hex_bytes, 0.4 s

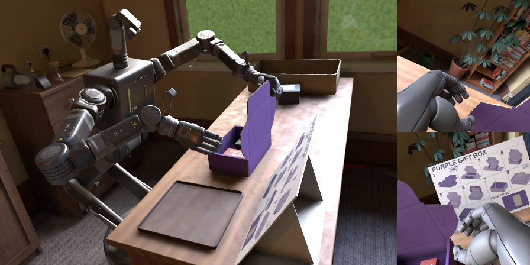R -5 487 954, 65 60 46, 60 -3 -80, 25, tips 16 28 123, 21 67 124, 4 69 125, -12 70 122, -28 72 109. L 247 468 1274, -4 42 -91, -100 -1 4, 32, tips 15 -23 124, 21 -70 126, 4 -70 125, -12 -70 121, -27 -72 109. Base. Camera 1446, -5 43 90, 99 12 0

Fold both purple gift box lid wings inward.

8D8AA381F770A488E1ABA7F47B581280082E8108008188008008008008008008007FA7F6802800800800AA0800800800800800800800800800800800800800800800800800800
